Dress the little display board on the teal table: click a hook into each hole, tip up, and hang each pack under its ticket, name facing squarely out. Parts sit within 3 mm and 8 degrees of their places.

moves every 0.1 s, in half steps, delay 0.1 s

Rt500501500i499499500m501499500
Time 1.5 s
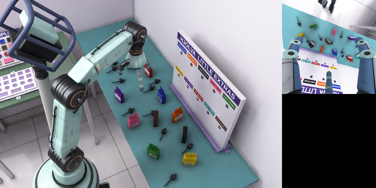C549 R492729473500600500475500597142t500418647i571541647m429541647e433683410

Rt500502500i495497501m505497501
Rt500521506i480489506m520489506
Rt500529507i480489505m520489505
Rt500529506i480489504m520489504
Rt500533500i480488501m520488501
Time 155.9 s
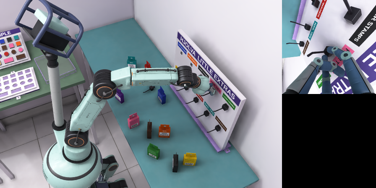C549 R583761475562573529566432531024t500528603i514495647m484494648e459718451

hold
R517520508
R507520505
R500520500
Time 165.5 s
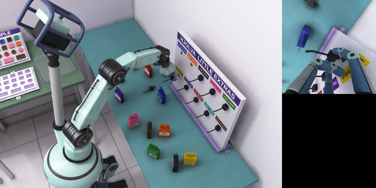C549 R542812546528595513586469541029t500528603i518509647m482509647e462730481

R513498508500506500500
R516498512500506500500
R518498512
R516500510500502500500
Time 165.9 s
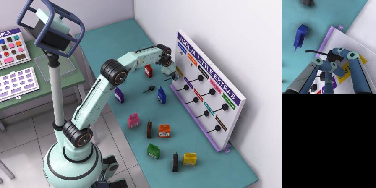C549 R545812548529595512587469538029t500528603i518509647m482509647e464732482

R515500508
R513500506
R511498504
R507498503
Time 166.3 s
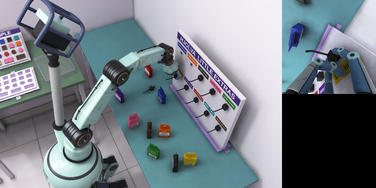C549 R548812549528595511587469538029t500528603i518509647m482509647e466735484

hold
hold
R500502500503500493500
R500502500506500485500
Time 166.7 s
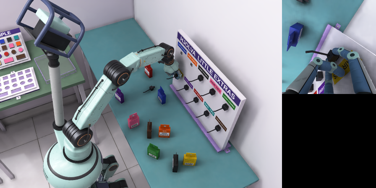C549 R549812550529595512587469537029t500528603i518509647m482509647e466736485

R500502500509500478500
R500502500512502472500
R500502500514502470500
R498502500512500472500
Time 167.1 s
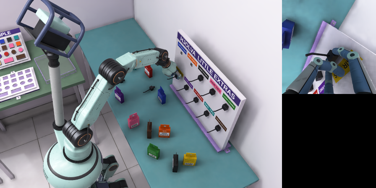C549 R549812550545587518580451534029t500528603i518509647m482509647e462730482

R500502502509498478500
R502500502506498487500
R504500501503500493500
R502500502i499502500m504502500
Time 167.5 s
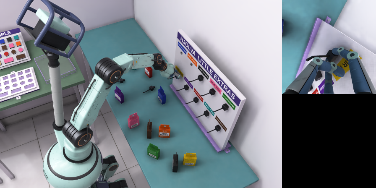C549 R550812550556580523573439531029t500528603i517508647m481508647e458726479

Ri498504500m505504500
Ri497506500m508505500
Ri506508500m499507500
Ri507508499m494508499
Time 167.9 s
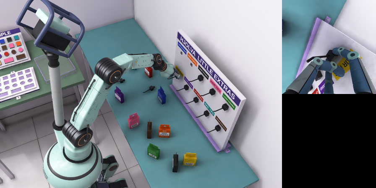C549 R550812550557579523573439531031t500528603i518509647m481509648e458726479

Ri507506498m493507498
Ri507501500m491504499
Ri508499502m497498501
Ri507497503m500496501
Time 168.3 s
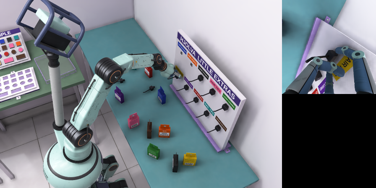C549 R550812550557579524573439531041t500528603i524514645m475516646e458726479

Ri503495503m503496501
Ri497495502
Ri494500500
Ri495503499m500501500
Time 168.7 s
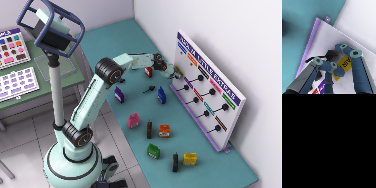C549 R550812550557579524573439531041t500528603i529509649m475512647e458726479

Ri497504498
Ri499503499
Ri500502499m500501499
Ri500502499
R493496497500498500500i500503499
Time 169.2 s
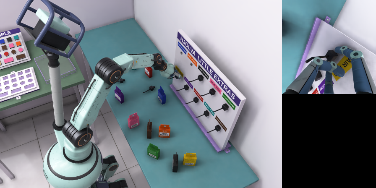C549 R550812550557579523573439531039t500528603i524513647m475513647e458726479

R487492492500496500500i501504499
R484490490500494500500i501501500
R484490490500494500500
Ri500499501m500501500
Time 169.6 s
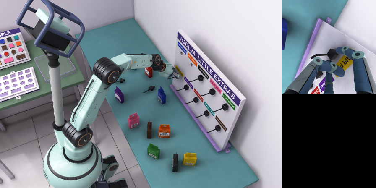C549 R547811549556579525571438533041t500528603i525516646m476513646e456724477

hold
hold
R500500500
Ri492495500m509495500
Ri492495502m508495502
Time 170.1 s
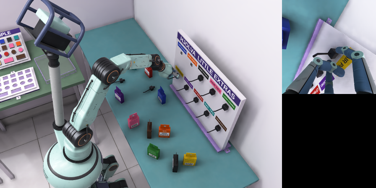C549 R547810549556579526571438534041t500528603i525515647m476514646e456723476

Ri492495502m508495502
Ri492495501m508495501
Ri490494500m508496501
Ri489494498m509496500
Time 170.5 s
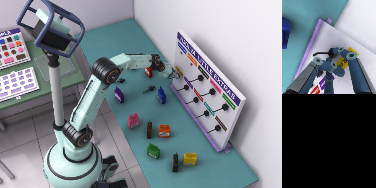C549 R547810548556579526571438534031t500528603i518511649m482510649e455723476

Ri486493496m512496498
Ri488495496m513496497
hold
Ri491499497m511498497
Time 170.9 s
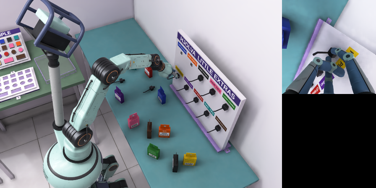C549 R546810548556579526571438534025t500528603i514506651m484507652e455723476

hold
hold
hold
R507506505
R513506508
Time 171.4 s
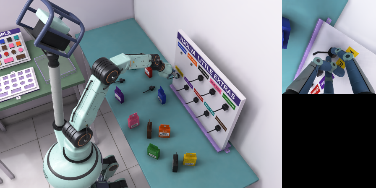C549 R547809548556579526571438534025t500528603i515506651m484507652e455723476

R520506511
R524506513
R526508514i492505499m510504498
R528510514i491506499m511505498
